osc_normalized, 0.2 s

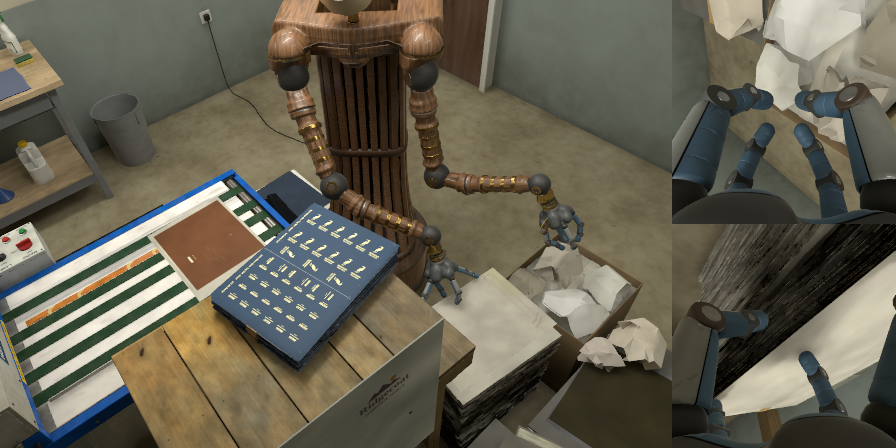R 566 381 538, 35 30 -89, 68 57 46, 60, tips 0 -38 179, 146 0 158, 0 41 180, -146 0 157. L 386 829 687, 26 50 -82, 36 -84 -40, 42, tips 0 31 179, 30 0 179, 0 -30 179, -32 0 179. Camera 1834 262 2322, -67 -16 -73, -13 99 -10

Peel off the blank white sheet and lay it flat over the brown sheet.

[-0.053, -0.039, 0.001, 0.000, 0.000, 0.000, 0.55, 0.000, 0.000, 0.000, 0.000, 0.000, 0.000, -0.003, -0.006, -0.001, 0.000, 0.000, 0.000, 0.000, 0.000, 0.000, 0.000, 0.000, 0.000, 0.57, 0.000, 0.000, 0.000, 0.000, 0.000, 0.000, 0.000, 0.000, 0.000, 0.000, 0.000, 0.000]
